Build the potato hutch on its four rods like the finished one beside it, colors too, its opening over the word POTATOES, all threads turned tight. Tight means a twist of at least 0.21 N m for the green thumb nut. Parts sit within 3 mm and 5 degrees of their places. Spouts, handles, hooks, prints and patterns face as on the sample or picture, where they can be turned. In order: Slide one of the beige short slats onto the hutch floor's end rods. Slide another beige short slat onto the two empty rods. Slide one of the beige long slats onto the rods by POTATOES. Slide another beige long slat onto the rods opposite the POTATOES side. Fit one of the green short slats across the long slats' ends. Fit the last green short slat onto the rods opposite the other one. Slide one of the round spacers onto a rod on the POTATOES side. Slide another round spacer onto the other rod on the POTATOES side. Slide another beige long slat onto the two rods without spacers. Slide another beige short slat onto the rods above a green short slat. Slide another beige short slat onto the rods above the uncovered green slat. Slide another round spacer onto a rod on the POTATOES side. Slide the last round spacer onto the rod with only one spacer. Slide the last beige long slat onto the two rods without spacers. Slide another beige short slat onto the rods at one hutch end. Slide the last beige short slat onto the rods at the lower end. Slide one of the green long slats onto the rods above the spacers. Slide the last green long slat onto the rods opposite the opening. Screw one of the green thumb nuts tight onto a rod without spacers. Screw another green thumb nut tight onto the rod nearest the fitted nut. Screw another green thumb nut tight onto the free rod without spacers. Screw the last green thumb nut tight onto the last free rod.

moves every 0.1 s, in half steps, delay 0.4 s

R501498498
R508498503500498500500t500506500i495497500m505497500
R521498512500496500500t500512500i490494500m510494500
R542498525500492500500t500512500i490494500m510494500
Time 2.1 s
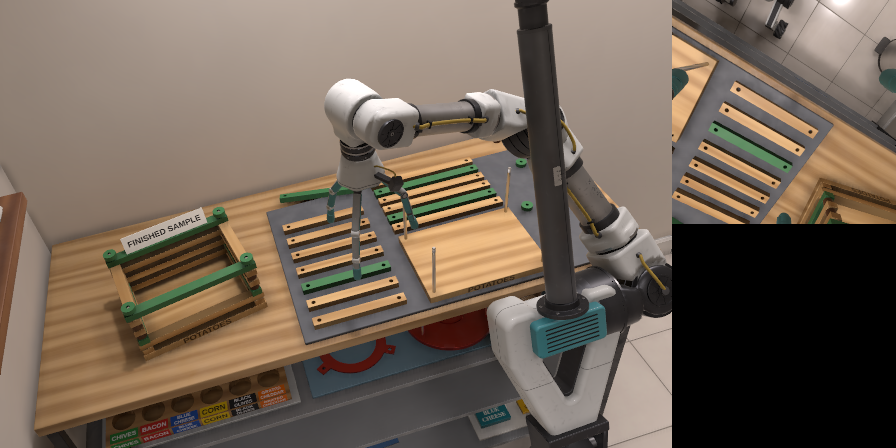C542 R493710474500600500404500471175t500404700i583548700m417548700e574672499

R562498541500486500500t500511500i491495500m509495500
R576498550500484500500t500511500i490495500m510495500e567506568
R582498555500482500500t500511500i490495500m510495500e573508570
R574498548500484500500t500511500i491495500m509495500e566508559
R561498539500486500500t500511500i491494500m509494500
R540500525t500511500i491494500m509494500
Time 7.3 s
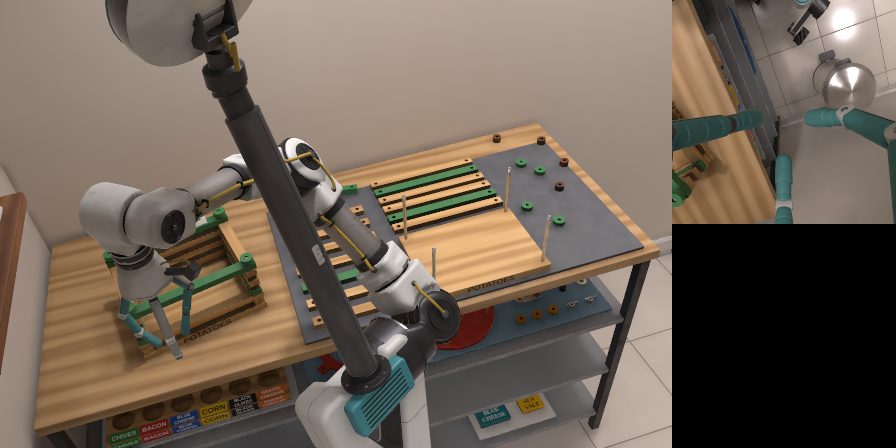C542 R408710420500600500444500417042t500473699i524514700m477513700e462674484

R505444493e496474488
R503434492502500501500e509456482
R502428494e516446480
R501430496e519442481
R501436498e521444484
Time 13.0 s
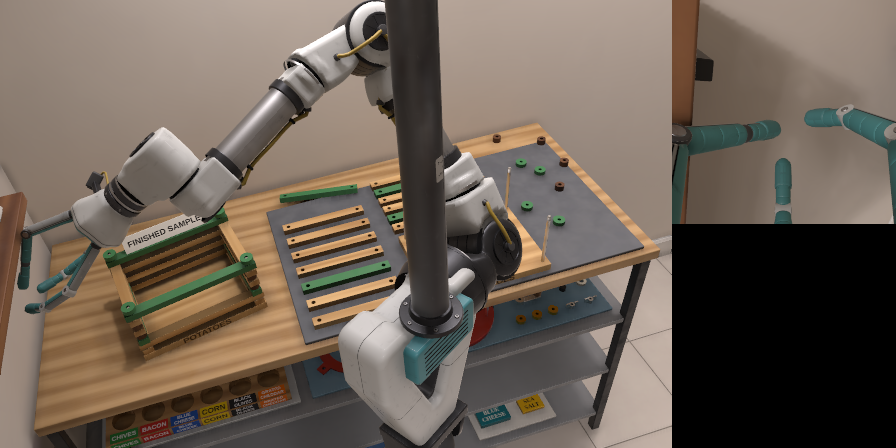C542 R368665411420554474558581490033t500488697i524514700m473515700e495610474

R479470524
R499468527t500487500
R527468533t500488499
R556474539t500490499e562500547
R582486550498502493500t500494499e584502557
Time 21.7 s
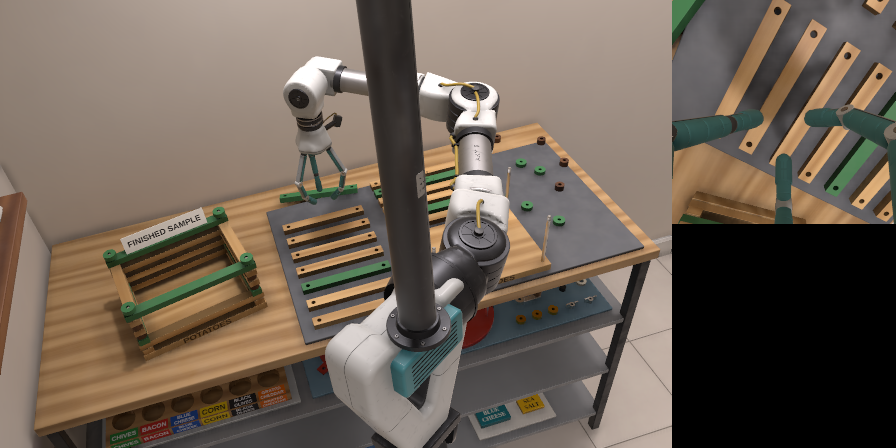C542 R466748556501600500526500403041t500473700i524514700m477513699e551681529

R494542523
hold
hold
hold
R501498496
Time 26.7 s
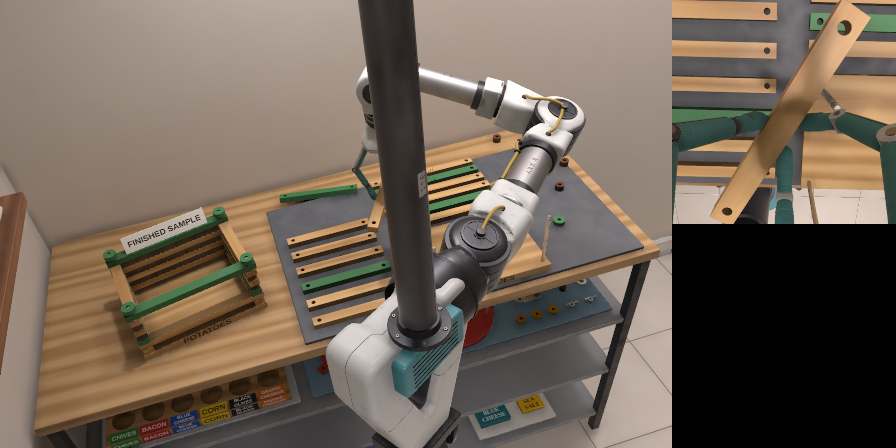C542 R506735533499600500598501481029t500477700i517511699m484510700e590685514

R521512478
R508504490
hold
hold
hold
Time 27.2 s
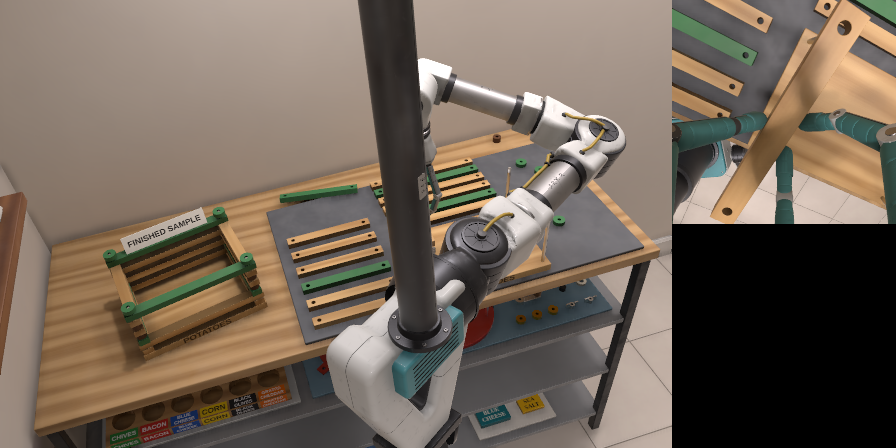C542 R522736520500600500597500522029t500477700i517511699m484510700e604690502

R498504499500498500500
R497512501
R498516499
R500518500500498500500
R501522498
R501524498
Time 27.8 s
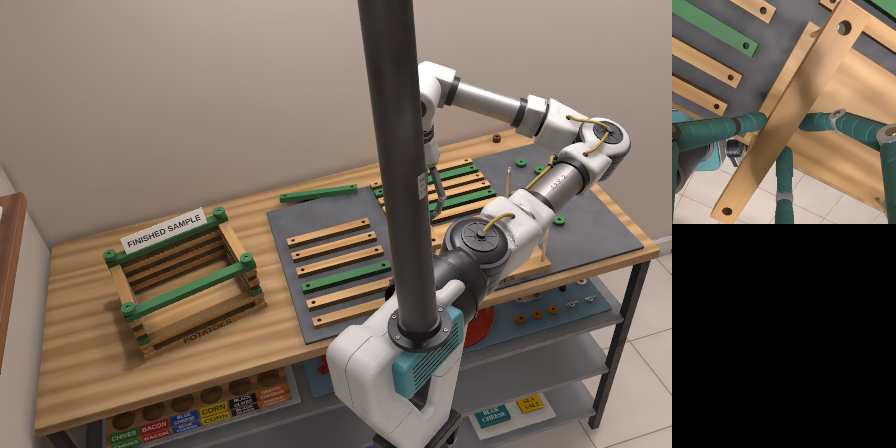C542 R523737519500600499597500525029t500477700i517511699m484510700e605690501

R499518496
hold
hold
R499498497
hold
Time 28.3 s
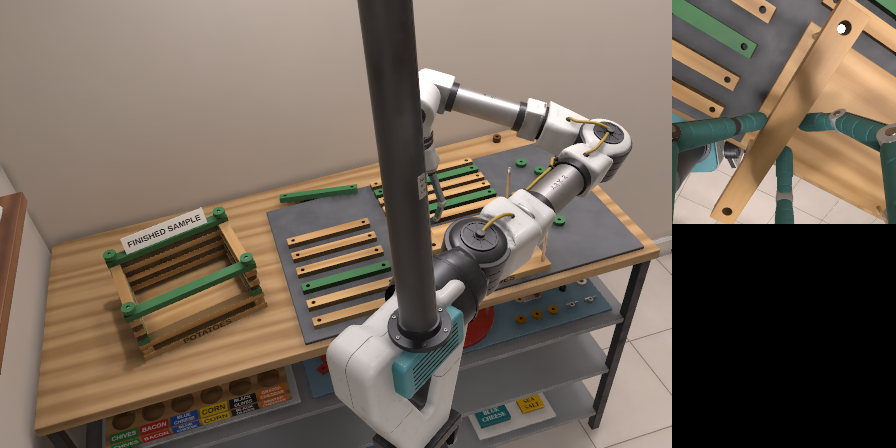C542 R523742520500600499596500527029t500477700i517511699m484510700e606691500

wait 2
R499514497
R499534497
R501560496
R501578496
R501590496
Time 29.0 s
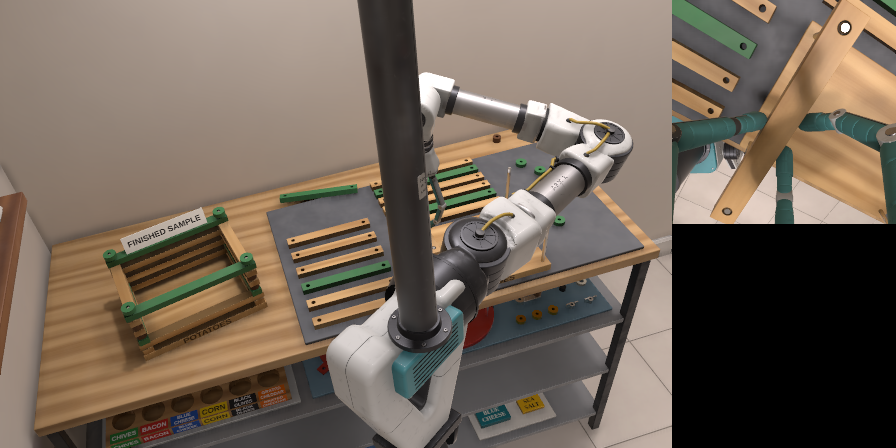C542 R523743520500600499596500527029t500477700i517511699m484510700e606691500

R501594496
R501590498
R501584496
R499566496
R499548496
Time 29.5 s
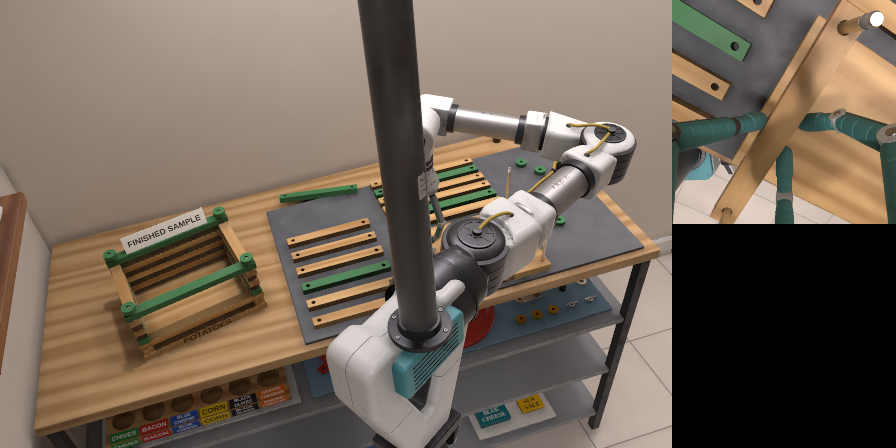C542 R523758520500600499596500527029t500477700i517510699m484510700e608691498

R499526497
Re507516492
Re507516492
hold
Re507512492
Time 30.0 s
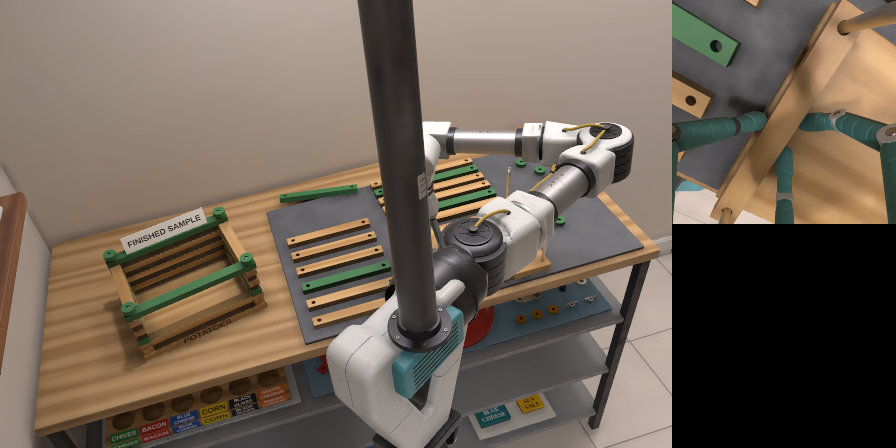C542 R523773520500600499596500527029t500477700i517510699m484510700e608691498

hold
Re506510494
Re506510494
Re506510494
Re506510494
Rt500503499i500498500m501497499
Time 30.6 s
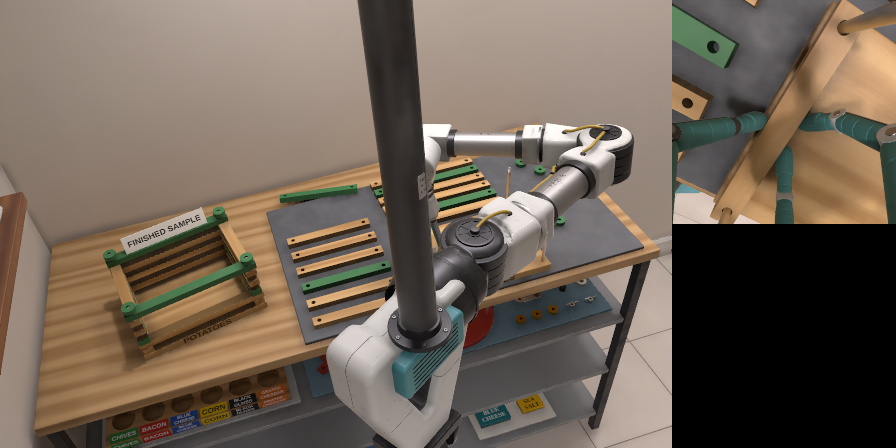C542 R523774520500600499596500527029t500477700i517511699m484510700e608691498

Rt500501500i500499500m500499500
Rt500499500i501500500m499500500
Rt500499500i501501500m499501500
Rt500498500i502501500m498501500
Rt500498500i503502500m497501500
Rt500496500i505503500m494503500
Rt500498500i504502500
Ri503501500m496502500
Rt500501500
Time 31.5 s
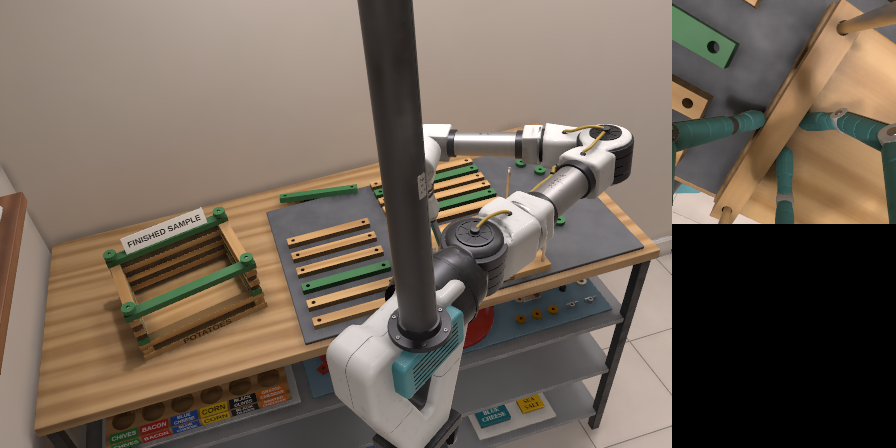C542 R523774520500600499596500527033t500474700i519511699m483511700e608691498

R499494497
R499476497
R499454497500502500500
R491422501500508500500
R483396507500514500500
R472376513500522500500
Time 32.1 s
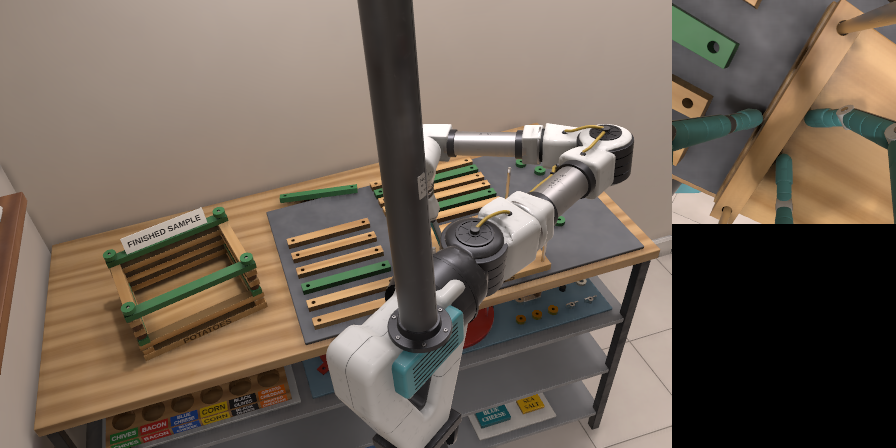C542 R523774520500600499596500527042t500472700i523514700m477514700e608691498

R465370520500528500500
R457370525501534498500
R448380528501542498500
R434408536501552498500
R424444541500560500500
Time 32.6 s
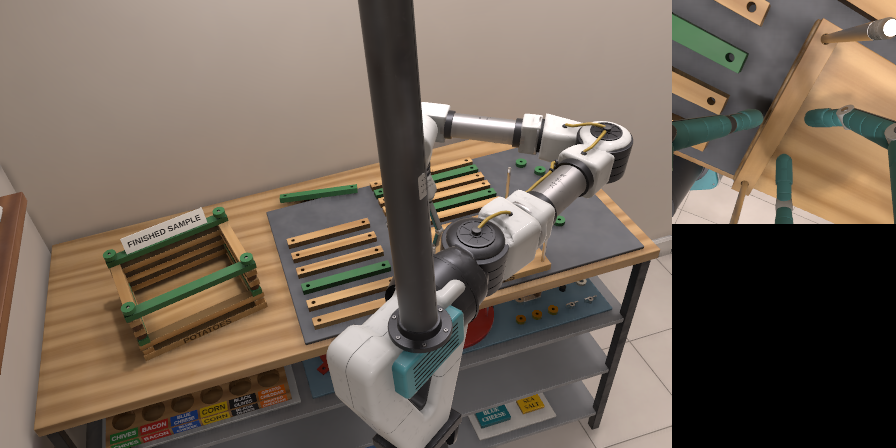C542 R520758521500600499598500520042t500472700i523514700m477514700e606691500

R420486546500566500500
R417520549502568501500e433490546
R416548551503568499500e432496542
R414566550503568499500e433498538
R415576548502568501500
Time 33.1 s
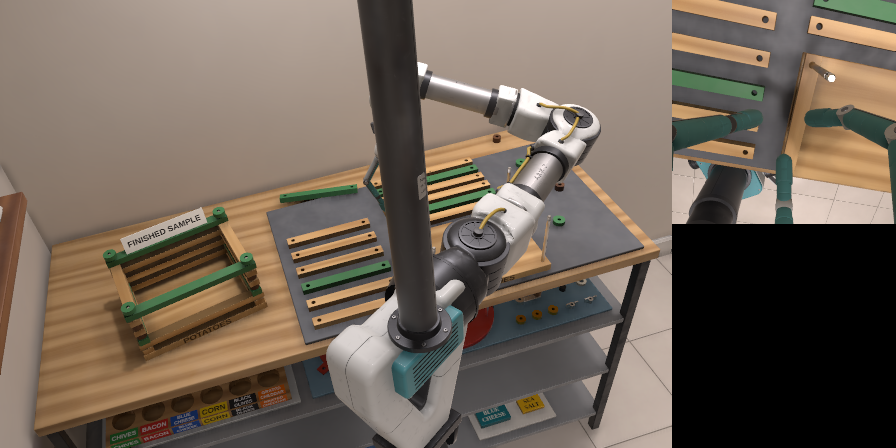C542 R509737529500600499599500488042t500472700i523514700m477514700e593687512

R415580548502570501500
R417582549502570501500
R417582549502570501500
R417582549502568501500
R420578546502566501500
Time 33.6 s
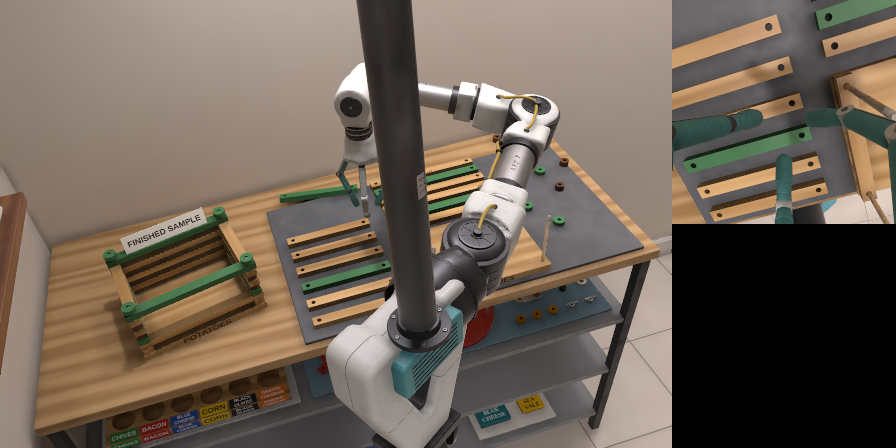C542 R491746540501600499582499442042t500472700i523514700m477514700e577686522

R431566539504556501500
R447550530504544501500
R469530516
R485512507502512501500
hold
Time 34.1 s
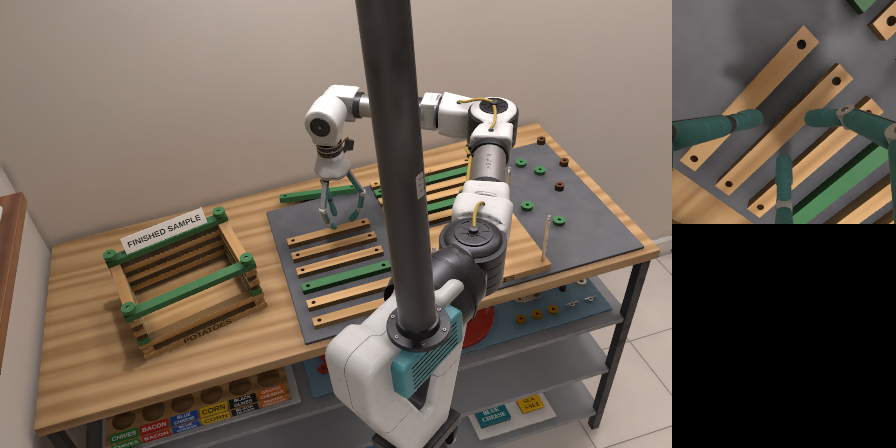C542 R474764550501600499544498410042t500472700i523514700m477514700e559690528

hold
hold
R501510496
R501524496e500504500
R501534496
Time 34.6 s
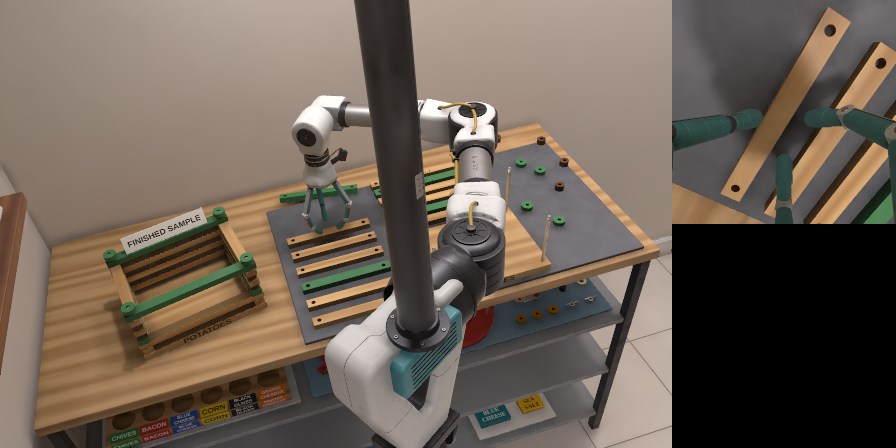C542 R467771555501600500525500403042t500472700i523514700m477514700e552692530

R499532497
R499530497
R499524497
R501516498
hold
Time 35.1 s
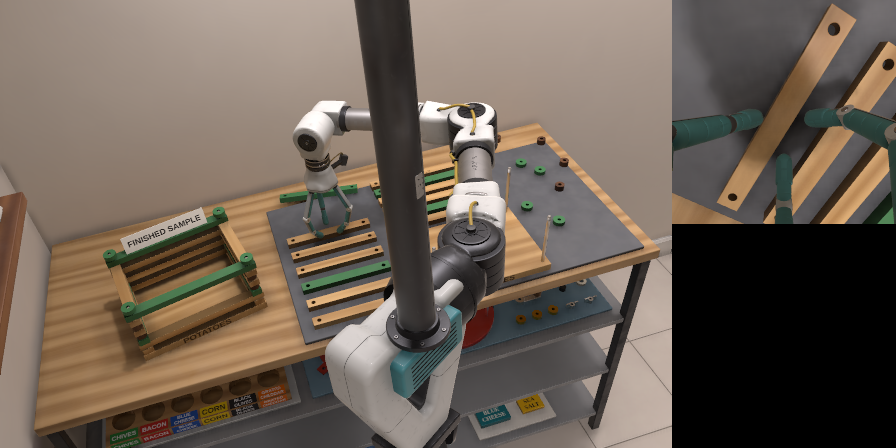C542 R467775555501600500525500403042t500472700i523514700m477514700e552693530

hold
hold
hold
Rt500506500i496497500m505497500
hold
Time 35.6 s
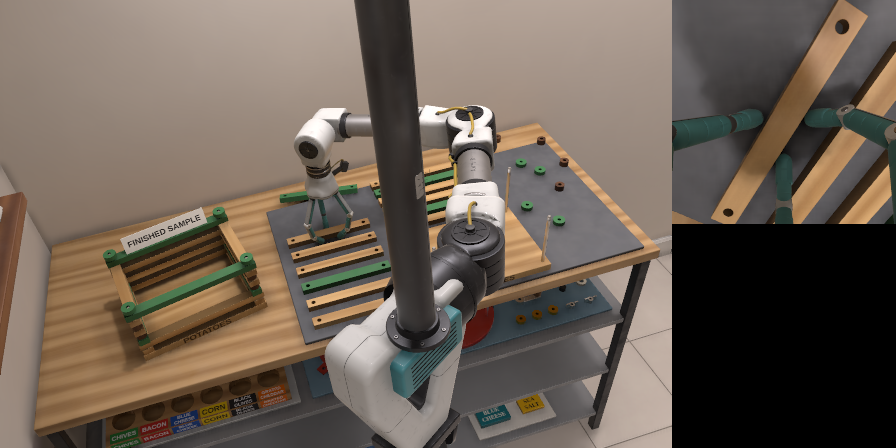C542 R467779555501600500525500403042t500472700i523514700m477514700e551694530

Rt500506500i496497500
Rt500500499i495498500m505497500
Ri499500500
Rm505497500
Rt500504499i497498499m502498499
Rt500506499i495497498m503498498
R501488496
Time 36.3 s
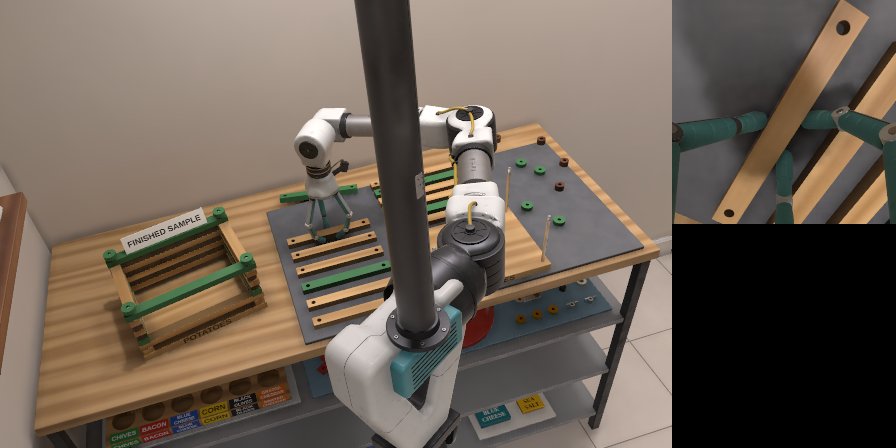C542 R467779555501600500525500403033t500477700i519512700m481512700e551694530

R499470496t500504500i498497500m502497499
R510442495499498502500m501496499
R528418493499490502500t500503499i500497500
R555404490500480500500
R579400486500470500500
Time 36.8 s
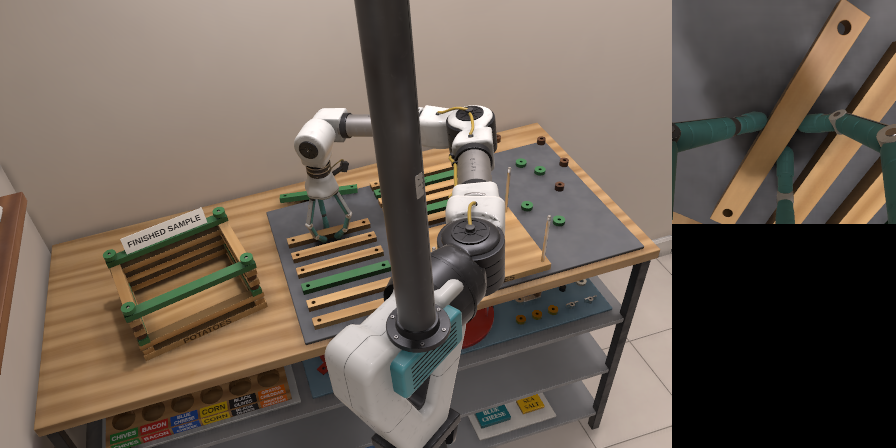C542 R467779555501600500525500403028t500477699i516511699m485511699e551694530

R595402483500464500500
R604404482500462500500
R607406481500462500500
R607406481501460498500
R607408481501460498500
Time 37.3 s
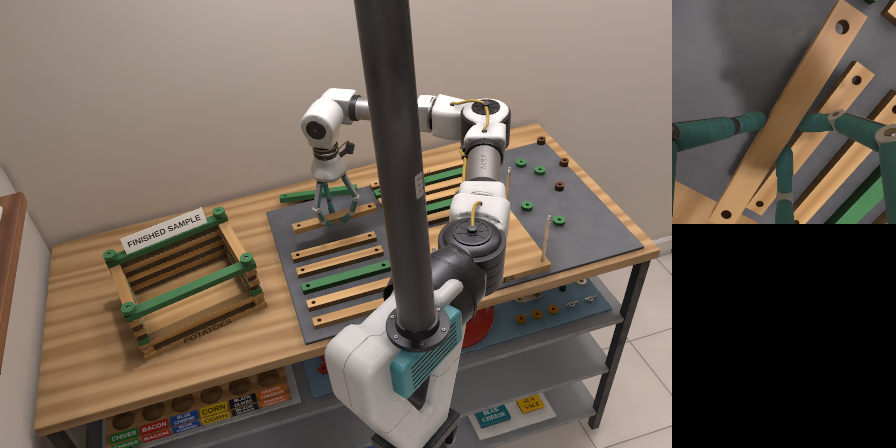C542 R474764554500600500534500406028t500476699i516510699m484510699e560690528

R605406480501460498500
R609422479499460497500
R618446478499456497500
R624470478498454499500
R627486477500452500500
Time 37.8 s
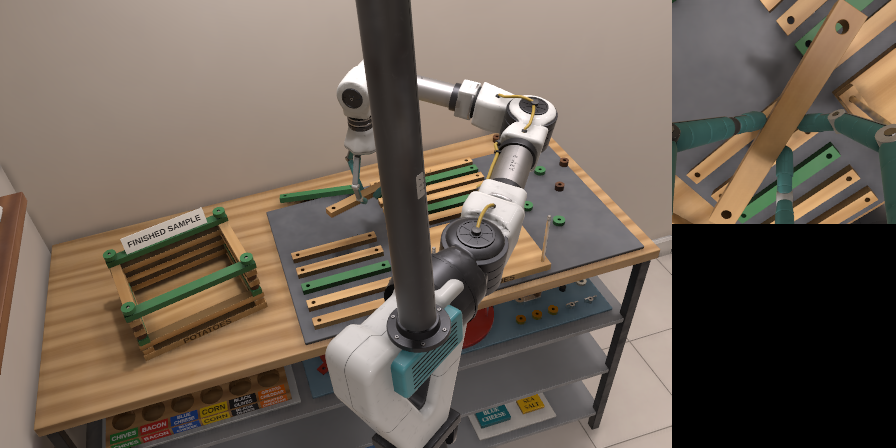C542 R496745551499600501559501419028t500476699i516510699m484510699e579687521

R630494476500452500500
R630498476501452498500e584526419
R630498476501452498500e576528419
R627498477499452497500e572520411
R627498477498452499500e570496406
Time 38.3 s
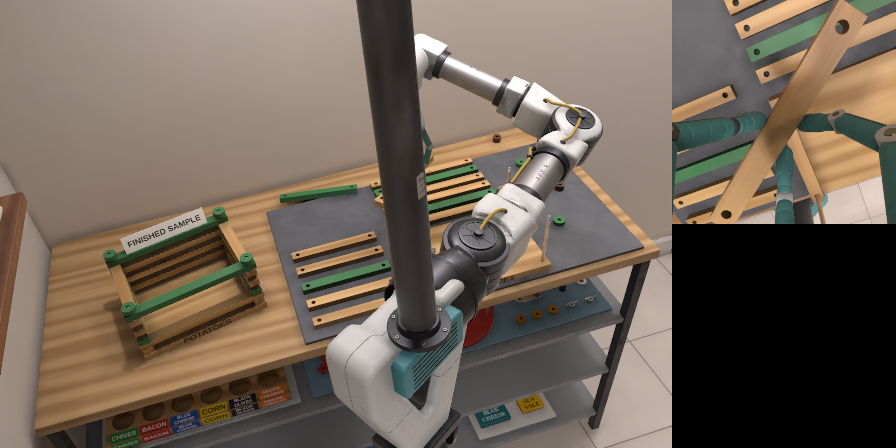C542 R521734547499600500581501442028t500476699i516510699m484510699e597688509

R630498476500452500500e569476395
R630496476501450498500e565452387
R630496476501450498500e559438383
R627494477501452498500e548426383
R626494479501452498500e535422389
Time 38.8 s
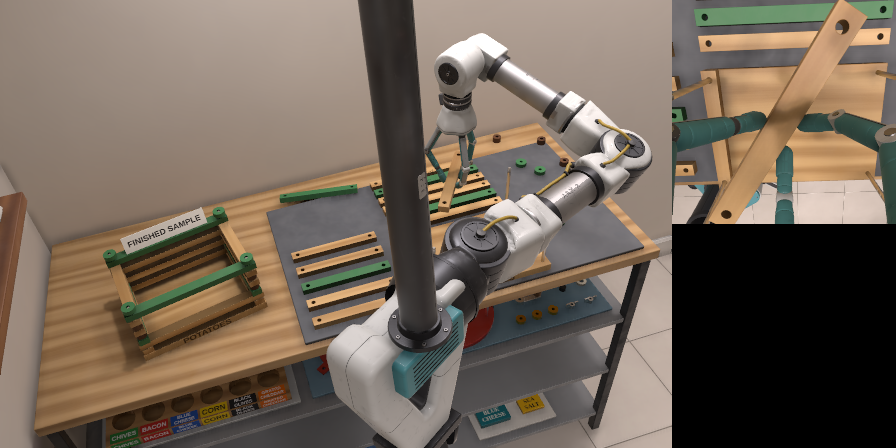C542 R548734543499600500596501473028t500476699i516510699m484510699e614692491

R616500479501456498500e524442409
R593510484501464498500
R561514490500476500500
R532512494
hold
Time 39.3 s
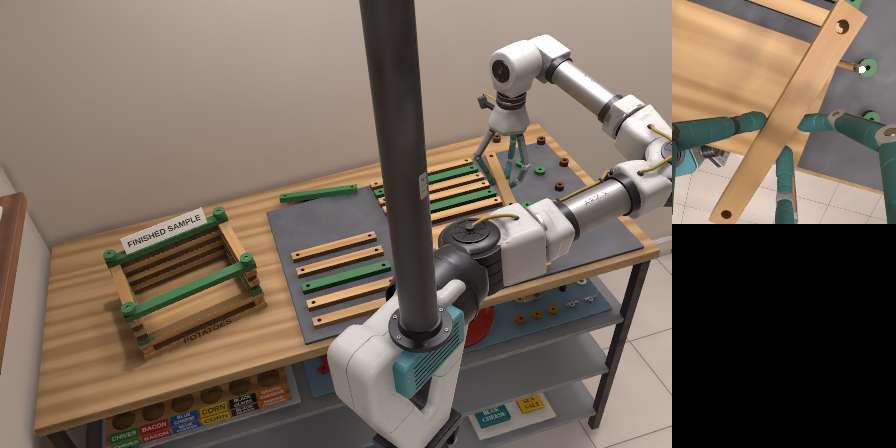C542 R575734539500600500600500508028t500476699i516510699m484510699e626680467

hold
hold
hold
hold
R496498499
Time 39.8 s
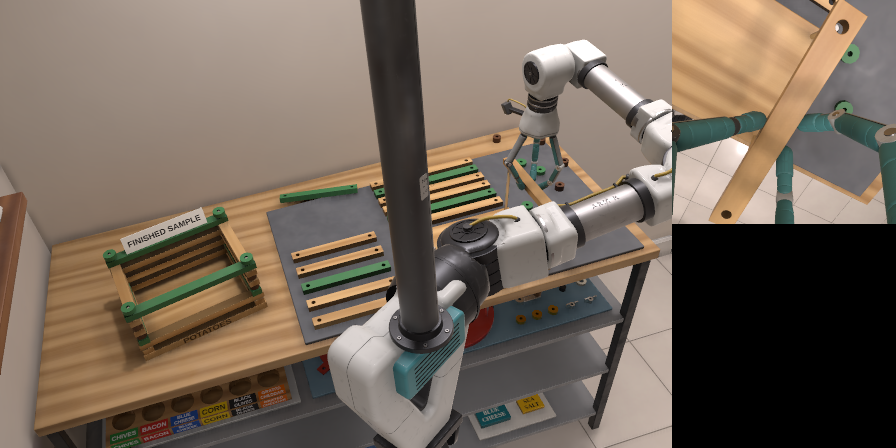C542 R588737537500600500597500525028t500476699i516510699m484510699e628676457

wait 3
R498502499504498501500
R498506499507498505500
R500510500
R501510498
R498512499502498501500
R496516499
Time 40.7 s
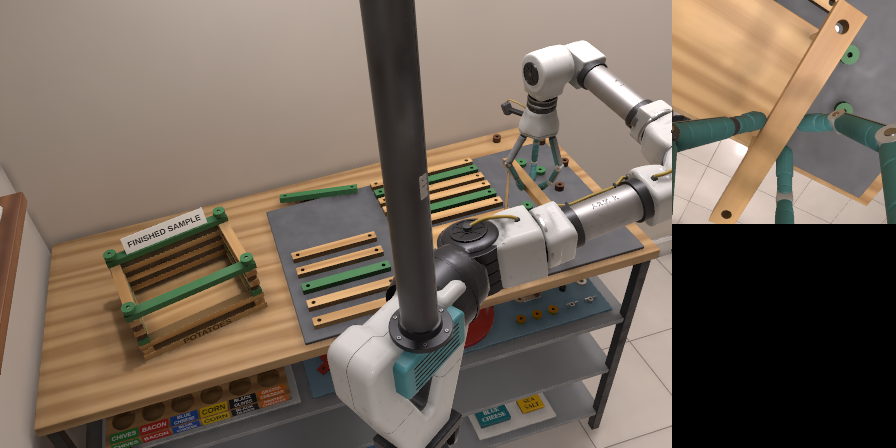C542 R588737537500600501597500525028t500476699i516510699m484510699e628676457

R497520497
R499520497
R499514497
hold
hold
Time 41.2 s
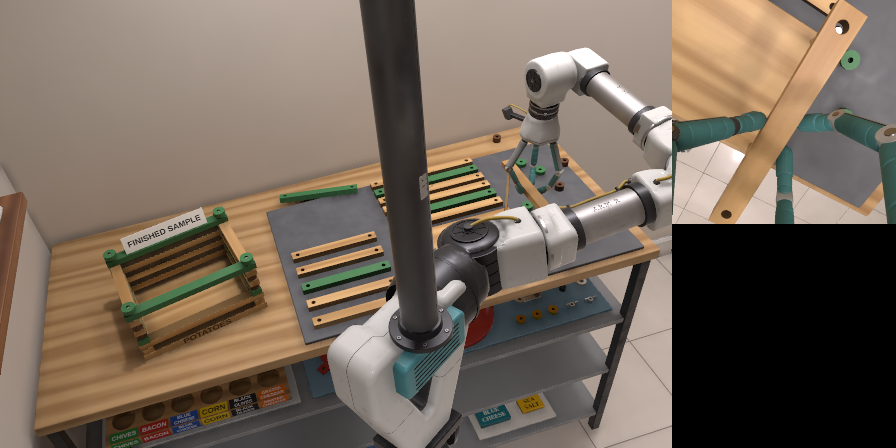C542 R588740537498600503596501527028t500476699i516510699m484510699e629677455

hold
R501500498
hold
R501498498500498500500
R501498498
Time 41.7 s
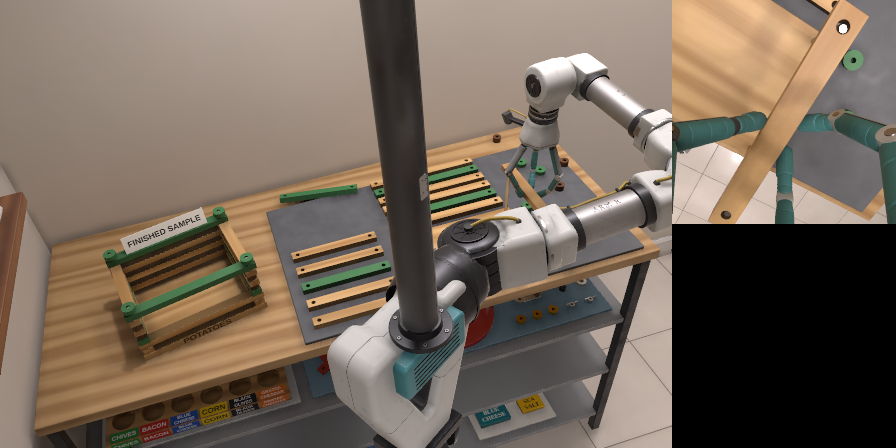C542 R588743537498600503596501527028t500476699i516510699m485510699e629678455

hold
hold
hold
R499514497
R499534497
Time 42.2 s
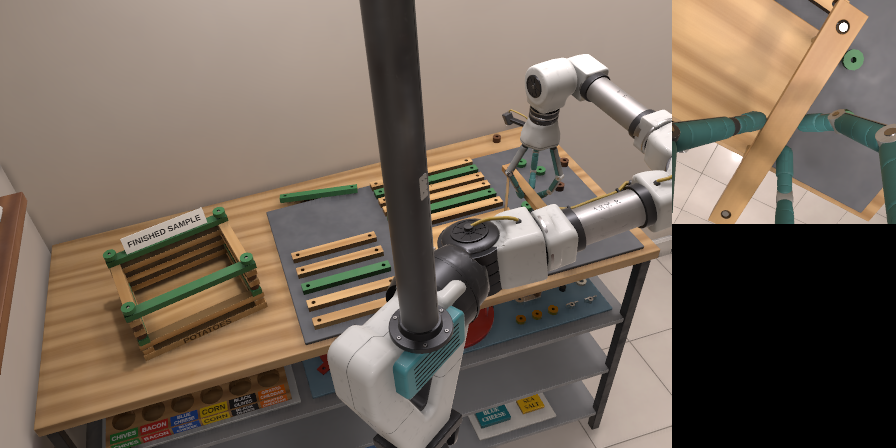C542 R588743537498600503596501527028t500476699i516510699m485510699e629678455

R499560497e501518504
R499578497e504526501
R498590499
R498594499
R499592497
R499584497e498522512
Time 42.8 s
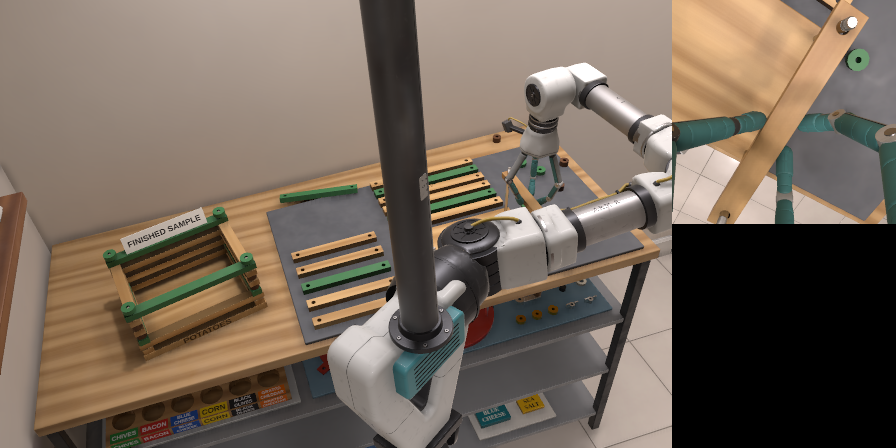C542 R588750537498600503596501527028t500476699i516510699m485509699e629679454

R499568497
R499548497
R499526497
hold
hold
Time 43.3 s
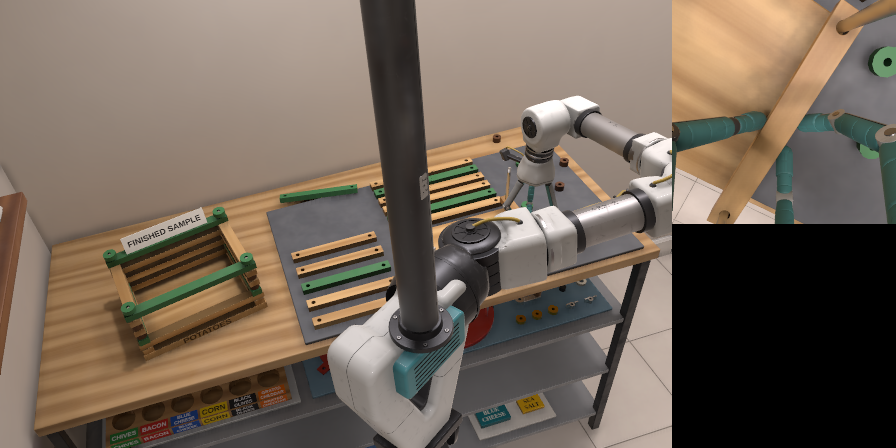C542 R588769537498600503596501527028t500476699i516510699m485509699e629682455

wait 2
Rt500502500i500498500m500499500
Rt500499500i500500501m500499500
R498496499i501501500m499501500
Rt500499500i502501500m498501500
Rt500498500i503501500m497501500
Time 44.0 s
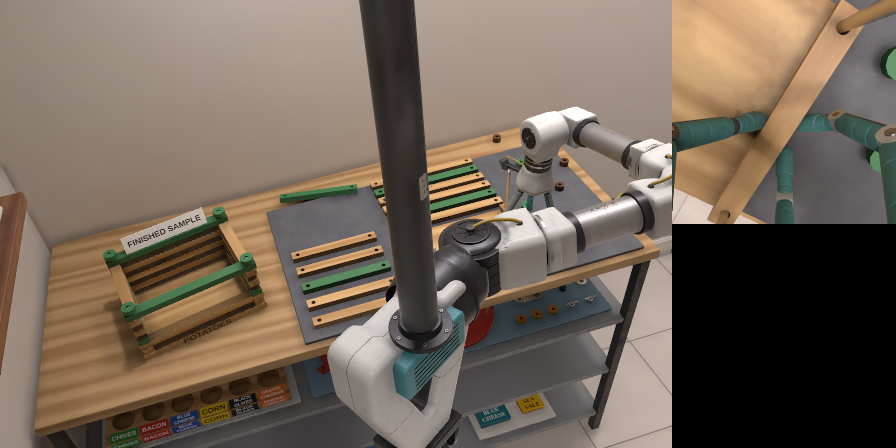C542 R588774537498600503596501527028t500476699i516510699m485509699e629684456

Ri502501500m498501500
Ri503501500m497501500
Rt500501500i503502500m497502500
R499486497i503501500m497502501
R499466497
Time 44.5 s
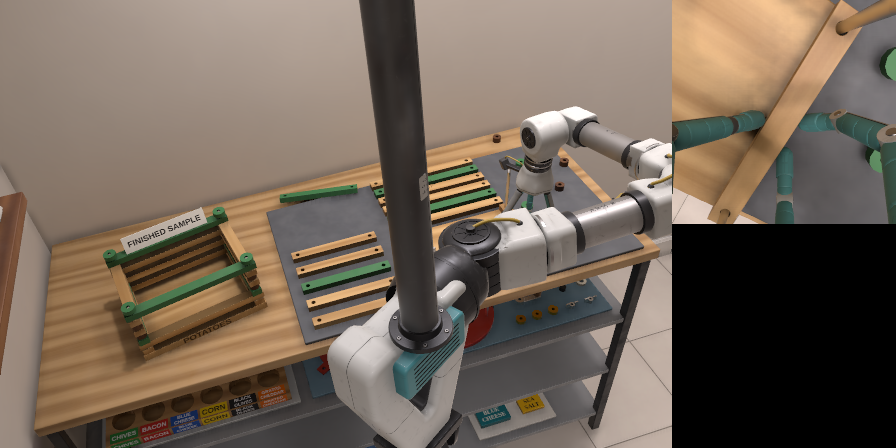C542 R588774537498600503596501527033t500473700i518511700m482511699e629684456

R495436502500504500500m498501500e499492504
R487404512500510500500m499500500e499490510
R480382520500514500500e493486525
R475370527500518500500e489482536
R472368532500522500500e484480550
R468368537500526500500e481482559
